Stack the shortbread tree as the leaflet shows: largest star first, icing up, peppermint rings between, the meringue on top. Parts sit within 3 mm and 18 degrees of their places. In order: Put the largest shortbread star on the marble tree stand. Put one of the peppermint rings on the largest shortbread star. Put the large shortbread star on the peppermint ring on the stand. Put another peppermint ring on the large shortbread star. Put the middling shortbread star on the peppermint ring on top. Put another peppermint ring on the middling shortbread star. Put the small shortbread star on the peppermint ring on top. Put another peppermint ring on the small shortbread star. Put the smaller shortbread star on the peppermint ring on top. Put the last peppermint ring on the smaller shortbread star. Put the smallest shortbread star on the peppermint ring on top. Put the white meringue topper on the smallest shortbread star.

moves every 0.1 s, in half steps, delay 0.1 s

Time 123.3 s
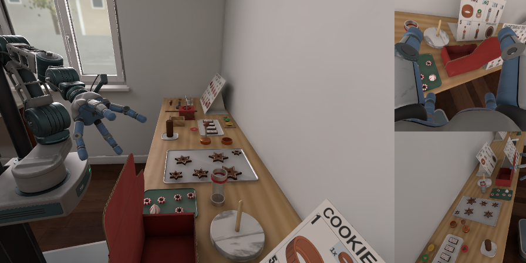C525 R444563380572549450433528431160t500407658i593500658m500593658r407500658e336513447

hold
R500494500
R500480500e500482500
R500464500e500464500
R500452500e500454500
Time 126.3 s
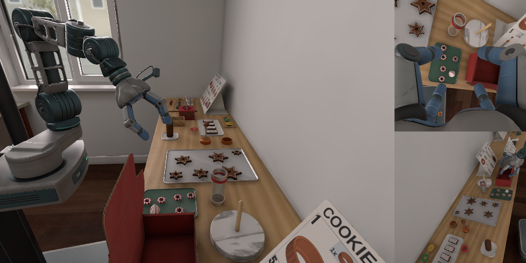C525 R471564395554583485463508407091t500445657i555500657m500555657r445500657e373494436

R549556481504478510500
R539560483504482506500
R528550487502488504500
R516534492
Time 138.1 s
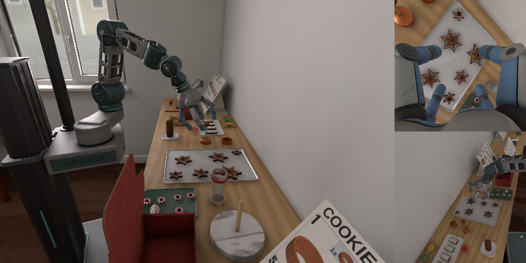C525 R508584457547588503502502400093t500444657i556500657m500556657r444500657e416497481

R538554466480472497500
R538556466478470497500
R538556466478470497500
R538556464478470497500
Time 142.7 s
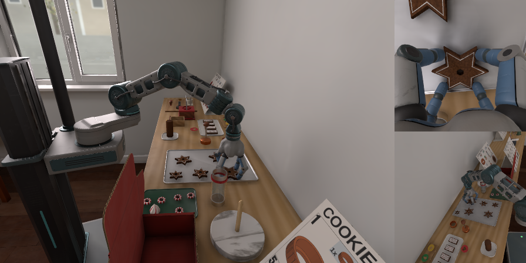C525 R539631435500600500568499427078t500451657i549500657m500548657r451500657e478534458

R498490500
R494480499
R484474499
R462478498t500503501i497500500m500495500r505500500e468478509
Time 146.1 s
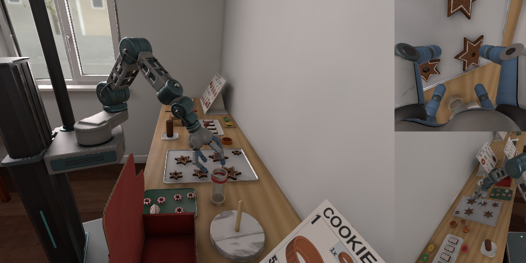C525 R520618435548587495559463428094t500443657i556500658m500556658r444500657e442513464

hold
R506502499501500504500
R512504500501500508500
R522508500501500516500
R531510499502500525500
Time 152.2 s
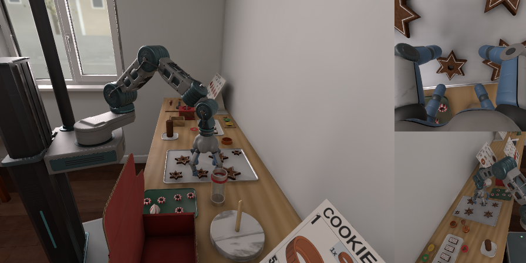C525 R512626434500600500568500426093t500444657i556500658m500556657r444500657e459519461

R504484501498500488500
R506480503499500482500
R508482503498500473500
R510484504497500467500
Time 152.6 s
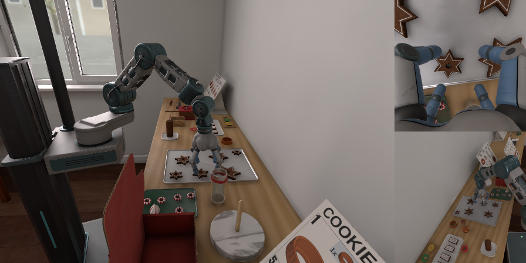C525 R513624434508600499567494426093t500444657i556500658m500556657r444500657e455516462

R510486504495500465500
R510486504497500465500
R510486504497500467500
R508488503497500471500
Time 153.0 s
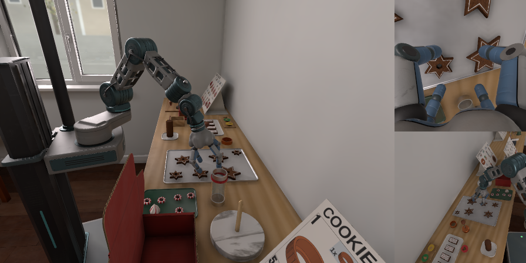C525 R516620435532595496564476427093t500444657i556500658m500556657r444500657e446512464

R506492503498500477500
R504496501498500486500
hold
R500500500500500498500
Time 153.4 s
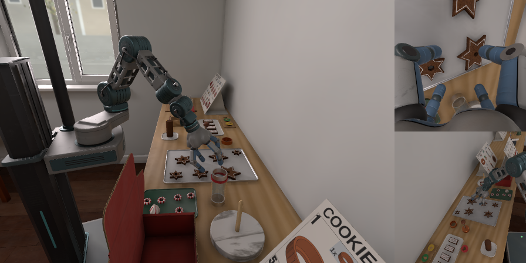C525 R517618435547588494558464427093t500444657i556500658m500556657r444500657e441511464

R500500500
hold
hold
R506502501501500504500
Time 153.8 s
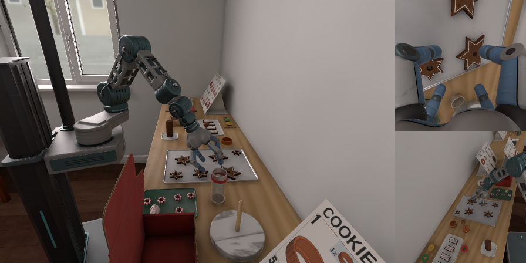C525 R518618435548587494558463427093t500444657i556500658m500556657r444500657e441511464

R512504500501500508500
R525508498501500516500
R535510497502500525500
R545512499503500529500
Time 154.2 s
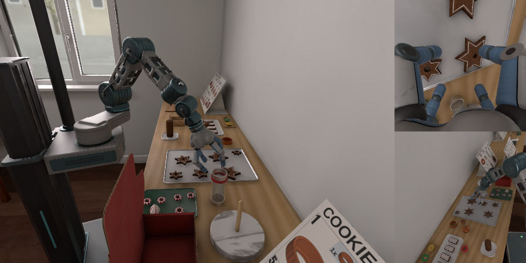C525 R521619435541591496561469427093t500444657i556500658m500556657r444500657e445512464

R547514499503500531500
R547516497503500533500
R547516497503500533500
R545514499503500529500
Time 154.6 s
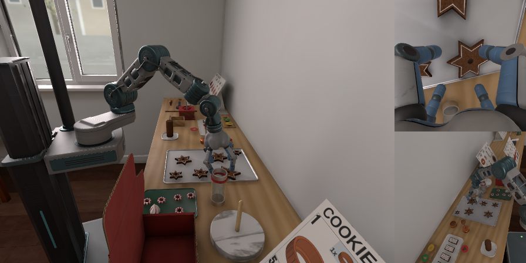C525 R530623435518598498566486426093t500444657i556500658m500556657r444500657e460519461

R540512500502500525500
R529508498501500518500
R518506499500500512500
R508502499501500506500
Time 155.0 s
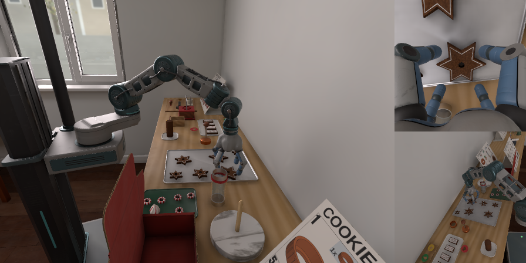C525 R537625434502600500567499426093t500444657i556500658m500556657r444500657e474527458

hold
hold
hold
R500504502t500503500i496500500m500496500r504500500
R500512502t500504500i494500500m500494500r506500500
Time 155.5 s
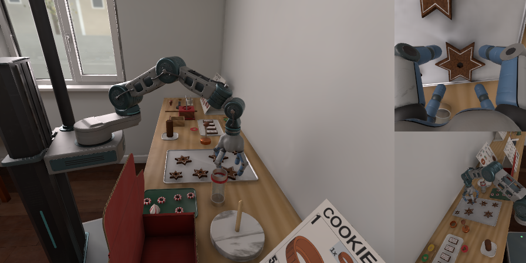C525 R537625434500600500567500426093t500444657i556500658m500556657r444500657e477529457

R500518502t500501500i499500500m500499500r501500500
R499522504t500499500e499514504
R500522502
R500520500
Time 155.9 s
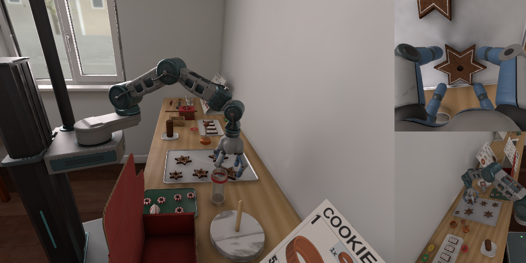C525 R537628435500600500567500426088t500446657i553500658m500553657r447500657e477531457

R500514498i501500500m500501500r499500500
R500508500
hold
hold
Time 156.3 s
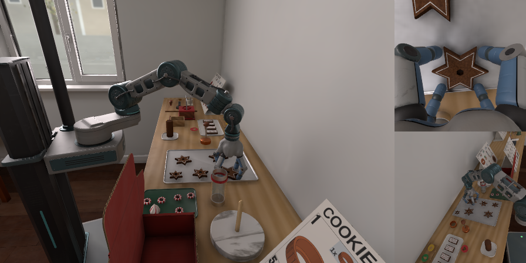C525 R537631435500600500567500426089t500445657i554500657m500554657r446500657e478532457

Rt500506500i494500500m500494500r506500500
Rt500512500i488500500m500488500r512500500
R500504500t500512500i488500500m500488500
Rt500501500i499500500m500499500r501500500
Rt500501499i497500499m500497499r503500499
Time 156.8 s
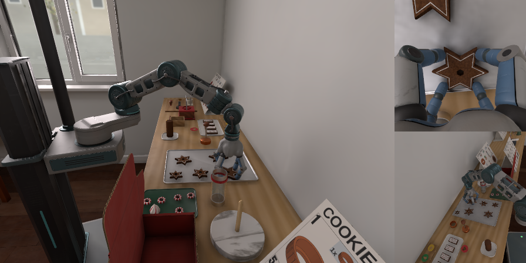C525 R537631435500600500567500426076t500453658i549500658m500548658r452500658e478532457

hold
Rm500497499r503500499
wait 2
R500498500
R498490500
R494480499
R484474499
